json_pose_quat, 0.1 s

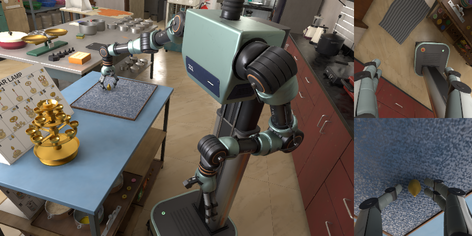R 298 -758 811, 0 0 -100, 99 16 0, 45, tips 0 -32 146, 12 31 147, -12 31 147. L 203 236 841, 0 0 -100, -1 -100 0, 126, tips 0 75 145, 12 -74 147, -12 -74 147. Base. Camera 571 646 1526, -41 -73 -55, -90 43 10
{"right": {"position": [0.298, -0.758, 0.811], "rotation": [0.000, 0.647, 0.762, -0.001], "gripper": 0.045, "thumb": [0.000, -0.032, 0.146], "index": [0.012, 0.031, 0.147], "middle": [-0.012, 0.031, 0.147]}, "left": {"position": [0.203, 0.236, 0.841], "rotation": [0.001, -1.000, 0.004, -0.002], "gripper": 0.126, "thumb": [0.000, 0.075, 0.145], "index": [0.012, -0.074, 0.147], "middle": [-0.012, -0.074, 0.147]}, "base": [0.000, 0.000, 0.000]}

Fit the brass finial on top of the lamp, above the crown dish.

{"right": {"gripper": 0.034, "thumb": [0.000, -0.026, 0.146], "index": [0.012, 0.025, 0.147], "middle": [-0.012, 0.025, 0.147]}}
